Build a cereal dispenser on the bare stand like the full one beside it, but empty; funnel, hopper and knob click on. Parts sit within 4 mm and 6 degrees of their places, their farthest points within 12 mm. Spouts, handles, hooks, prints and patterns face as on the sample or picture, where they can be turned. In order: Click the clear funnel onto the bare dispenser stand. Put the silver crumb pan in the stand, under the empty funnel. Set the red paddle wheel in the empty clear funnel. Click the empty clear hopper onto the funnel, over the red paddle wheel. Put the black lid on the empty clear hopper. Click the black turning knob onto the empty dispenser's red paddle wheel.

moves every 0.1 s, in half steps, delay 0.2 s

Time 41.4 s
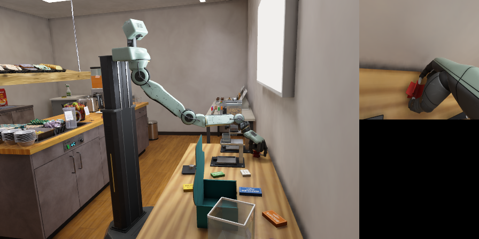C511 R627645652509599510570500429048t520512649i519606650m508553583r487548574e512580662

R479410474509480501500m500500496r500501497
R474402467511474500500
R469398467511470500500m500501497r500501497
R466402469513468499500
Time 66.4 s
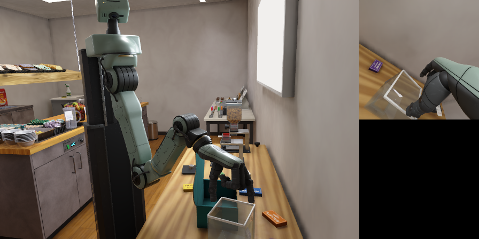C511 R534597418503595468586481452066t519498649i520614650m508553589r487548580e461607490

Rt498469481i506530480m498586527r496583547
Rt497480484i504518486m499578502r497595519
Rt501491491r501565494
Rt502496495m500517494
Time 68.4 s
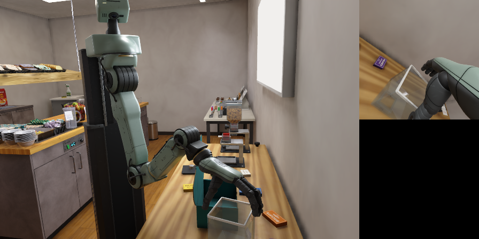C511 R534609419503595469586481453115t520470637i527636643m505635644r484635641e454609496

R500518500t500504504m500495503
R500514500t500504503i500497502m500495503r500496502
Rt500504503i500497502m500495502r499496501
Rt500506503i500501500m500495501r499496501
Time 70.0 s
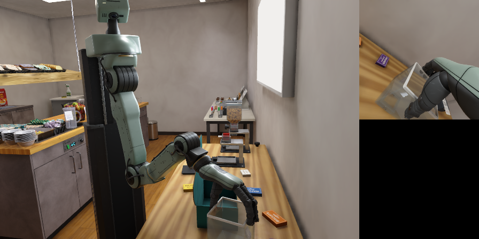C511 R534613419504595469586481453110t520493649i526626648m505619650r483620645e453610498

Rm501479499
hold
R500498500
R500486500
R503468501
R511440506499498498500t499556498r501490501
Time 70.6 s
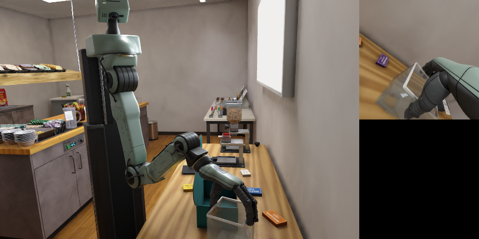C511 R534612419503595469586482453110t521493649i527625648m505618650r484619646e453610497

R519418516500496496500
R528408526501496493500
R533408534501494491500
R537416548500492489500
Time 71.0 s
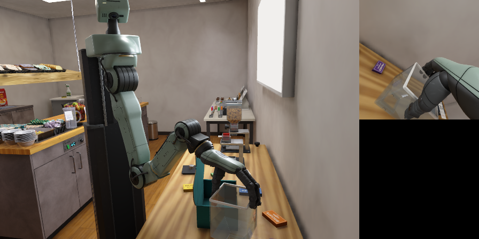C511 R538596422507595469587479455110t520493649i527625648m505618650r484619646e461607491

R538426562500490489500
R538444577499488492500
R538464588498484494500
R536484595498482494500
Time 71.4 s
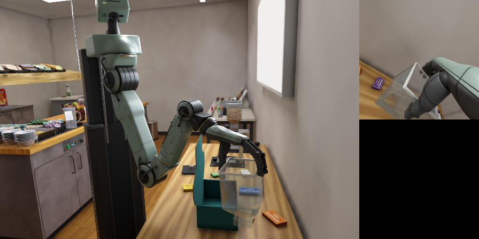C511 R546581433515594469588473460110t520493649i527625648m505618650r484619646e468605489

R534498599498482496500
R532506601498480496500
R532506601497478499500
R530508600498478501500t498556498
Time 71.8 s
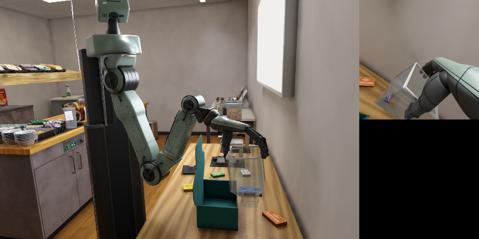C511 R555579457523592470592469475110t520493649i527625648m505618650r484619646e469606498

R530506600498478501500
R526502602498476501500
R524498602497474503500
R520496602497472503500
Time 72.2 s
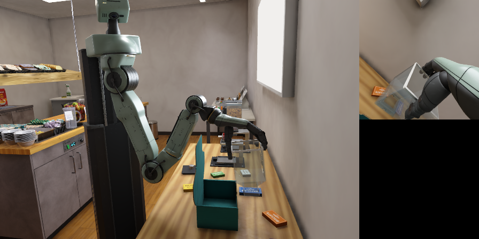C511 R561580479527592471595469491110t519493649i527625648m505618650r484620646e469607505

R516494604499472503500
R512490603499472503500
R505490604498472505500
R499492604498472505500
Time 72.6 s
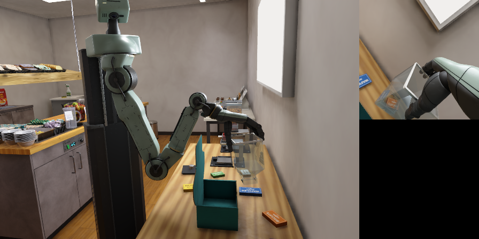C511 R564580500530592474595472509110t519493649i527625648m505618650r484620646e471607509

R495494605500474504500
R493494604500474504500
R492496603500474504500
R493498604502474504500
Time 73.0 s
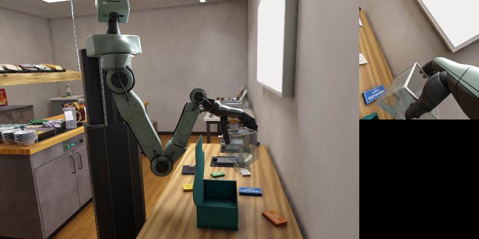C511 R564578526531593479592476531110t519493649i527625648m505618650r484620646e476605518

R495496604502474504500t500555499r500489501
R497492605502476504500
R503490604502476504500
R513486601503476503500
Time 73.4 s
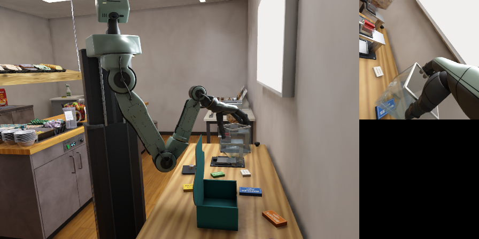C511 R562578546532593484586479546110t519493649i527625648m505618650r484619646e478604523

R519482596503476503500
R524478585503478503500
R524478570503482501500
R518482549502486499500
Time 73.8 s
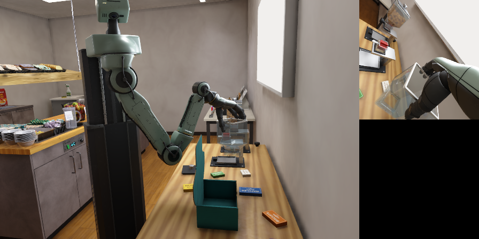C511 R565575569532594490577481561110t519493649i527625648m505618650r483619646e484599532

R511488526502492499500
R506494509
hold
R499498498502500499500
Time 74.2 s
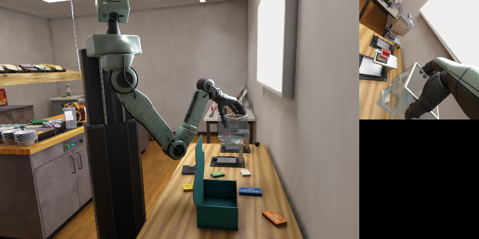C511 R569572578532595493572481567110t519493649i527625648m505618650r483619646e490595537

hold
B500500500
B497500498
B493500496
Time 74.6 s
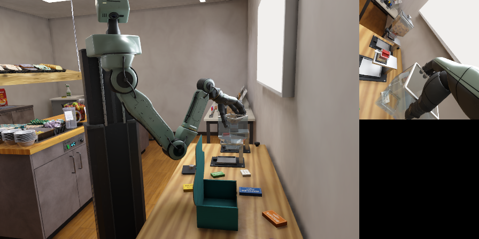C511 R569572578532595494571480567110t519493649i527625648m505618650r483619646e490595537

B489500496
B485500497
Rt500554499i500470505m501478499r500488502 B480500495
B476500494
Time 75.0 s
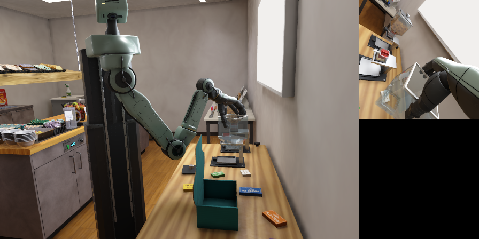C511 R568572578532595493574480565110t519493649i527625648m505618650r483619646e488595539

B472500494
B468499494
B465499491
B461499487
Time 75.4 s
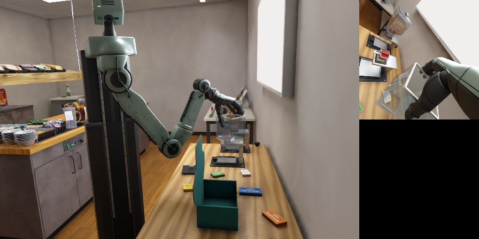C511 R565572580531595492576480561110t519493649i527625648m505618650r483619646e484595544

B458499483
B454499480
B451499476
R500498500 B448500473
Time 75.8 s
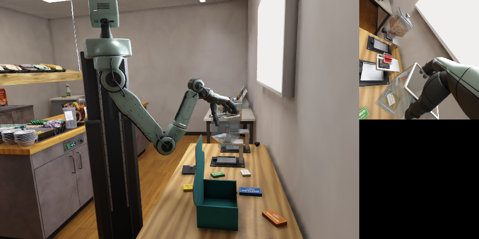C511 R558572589531595490580480556110t519493649i527625648m505618650r483619646e474595560

B446500470
B444500469
B441500467
B439501464
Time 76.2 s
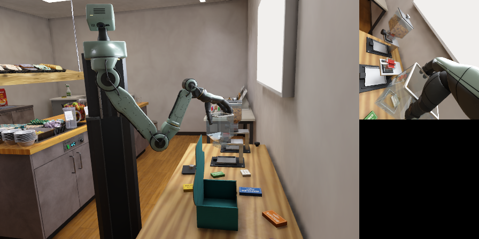C511 R552572599530595487585480549110t519493649i527625648m505618650r483619646e466595577

B437501462
B436501462
B435501462
B435502460
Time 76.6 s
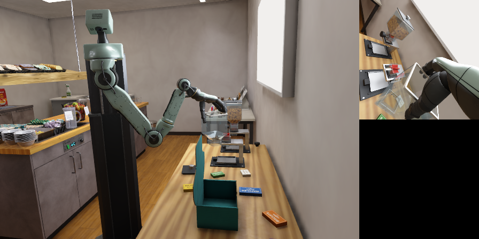C511 R546572608529595484589480541110t519493649i527625648m505618650r483619646e459595591

B434502460
B433502462
B433502463
B434502462
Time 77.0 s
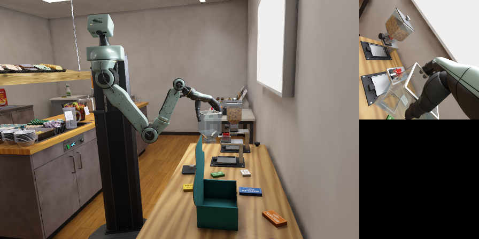C511 R540572621526595481594480529110t519493649i527625648m505618650r483619646e451595618

B434502462
B435502463
B437502464
B438502465
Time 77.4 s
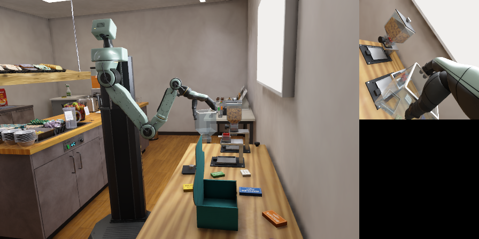C511 R537572631524595478596480519110t519493649i527625648m505618650r483619646e448595635

B439502466
B441502467
B444502468
B446502470
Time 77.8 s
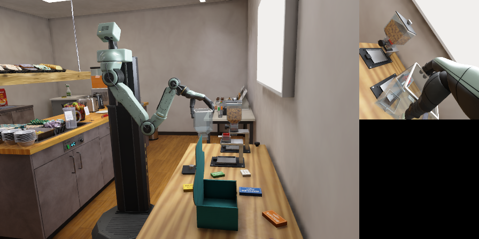C511 R534572643522595476598480509110t519493649i527625648m505618650r483619646e446595657

B449502472
B452501474
B455501476
B458501477
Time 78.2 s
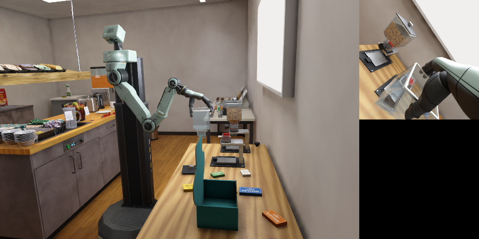C511 R533572653519595474598480499110t519493649i527625648m505618650r483619646e447595676

B461501478
B465501481
B469501483
R500498500 B473501485
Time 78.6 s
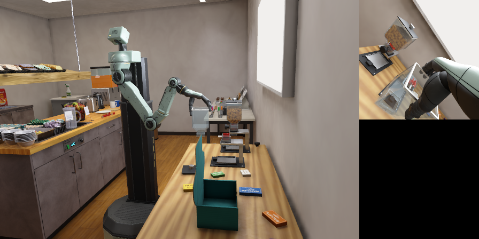C511 R533572662517595472598480492110t519493649i527625648m505618650r483619646e449595693

B477501488
B481500491
Rt500553499i500471504r501488502 B486500493
B490500493
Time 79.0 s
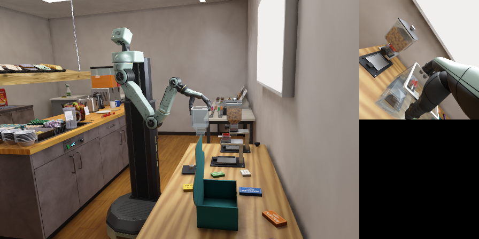C511 R533572668516595472597480488110t519493649i527625648m505618650r483619646e451595701

B494500495
hold
hold
R505492491
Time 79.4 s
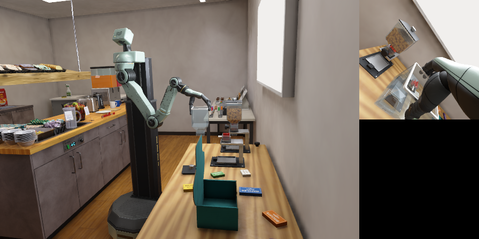C511 R533572669516595472597480487109t519492648i527623648m505617651r484619646e451595704

R517482482500502500500
R532470468
R546458453500504500500
R554448441500506500500
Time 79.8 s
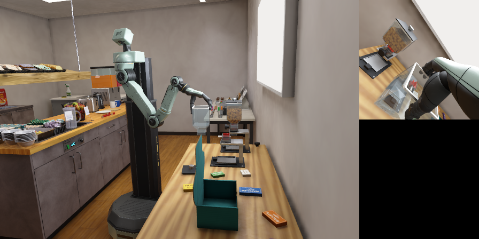C511 R537569665515595471597480486109t519492648i527623648m505617651r484619646e455591701

R558442435499506498500
R562444436499506498500
R568452438
R577472441499500498500
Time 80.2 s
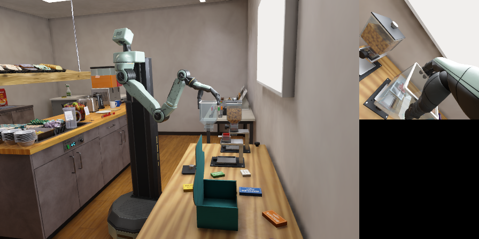C511 R548559653514595471596481482109t519492648i527623648m505617651r484619646e464581694

R583494445499498498500
R574512455498496496500
R556522467498494496500
R530528484
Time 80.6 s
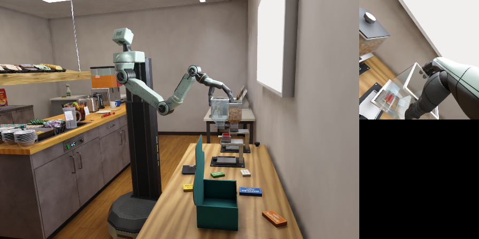C511 R565555640513595472597481482109t519492648i527623648m505617651r484619646e474567687

R509526496
R499516503
hold
hold
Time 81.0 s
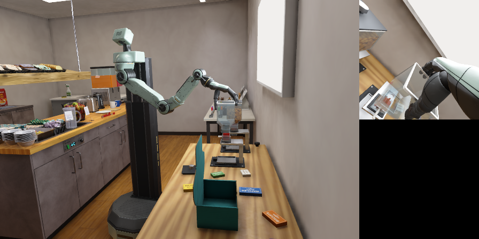C511 R571561637515595472597480484109t519492648i527623648m505617651r484619646e474565685

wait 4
R498496501
hold
hold
hold
R501504502
R501510502t501553499i500474504m500479499r500490501
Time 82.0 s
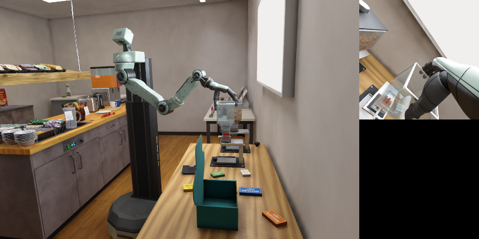C511 R571561637515595472597480484109t519492648i527623648m505617651r484619646e474566686

R501514502499502498500
R501514502
R499514503
R499514503
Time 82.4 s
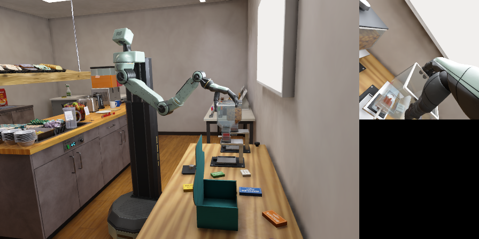C511 R571564637516594471596479483109t520492648i527623648m505617651r484618646e473568687

R498512501
R500512500
R500512500
R498512501
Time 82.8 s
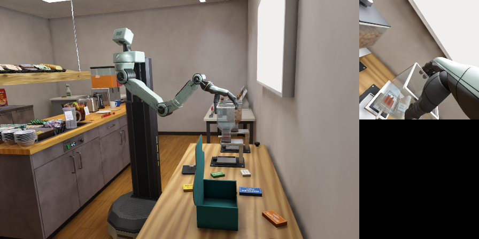C511 R571567637516594471596479483109t520492648i527623648m505617651r484618646e472570687

hold
hold
hold
R499502503
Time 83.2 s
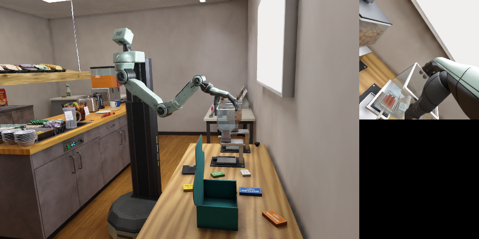C511 R571569637516594471596479484109t520492648i527623648m505617651r484618646e471571688

R501510502
R500520500
R500532500
R500542500
R501550497t503559498i500470504m501482499r501493501
